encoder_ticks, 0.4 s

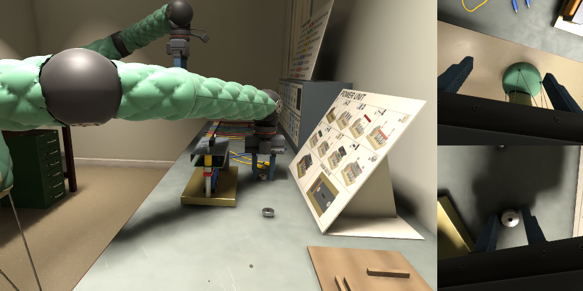R joints 98 7 -103 62 -78 82 -33, 942 107 815, 1 0 -100, 100 -5 1, 36. L joints 132 56 -111 110 116 -96 51, 671 310 1092, 0 1 -100, 0 -100 -1, 110. Torso joints 474. Camera 841 -711 1107, -4 97 -24, 100 4 1
3160,2130,873,2759,1160,2983,1669,36,3555,2683,783,3303,3364,952,2633,110,474

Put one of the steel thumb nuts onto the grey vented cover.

3159,2129,873,2757,1160,2984,1667,21,3555,2682,783,3303,3364,952,2633,110,474
